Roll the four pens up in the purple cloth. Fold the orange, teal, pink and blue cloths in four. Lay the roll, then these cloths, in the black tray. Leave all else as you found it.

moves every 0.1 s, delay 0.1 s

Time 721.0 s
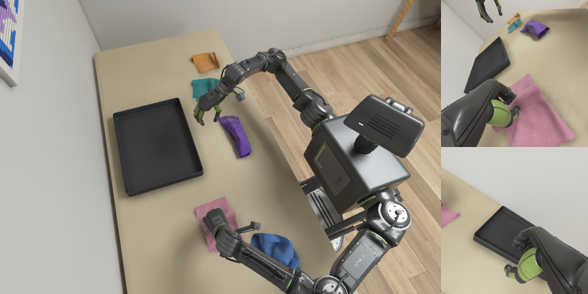C559 R485718414495599484407490466040t515519624i521574625m504574625r487575622l473577609e557702486 L499751319499600501539502408000t517455621i521439625m504440624r487443622l472442609e571704258

L504480502
L506479503500501500500
L507478503
L508479504e502486499
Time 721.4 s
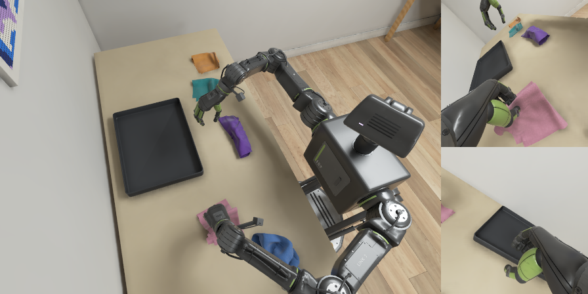C559 R485718414495599484407490466040t515519624i521574625m504574625r487575622l473577609e557702486 L501742321500600501538501407000t517455621i521439625m504440624r487444622l472442609e572700258

L509480505
L511481506500501500500i500510497
L513485507
L515486509499501500500
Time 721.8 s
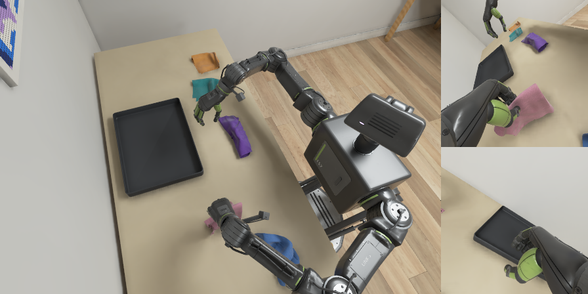C559 R485719414495599484407490466040t515519624i521574625m504574625r487575622l473577609e557701486 L504735323500600501537501407000t517455621i521439625m504440624r487444622l472442609e573696258

L517489509499502500500
L518491510
L518492510
L519494510500501500500e505492497
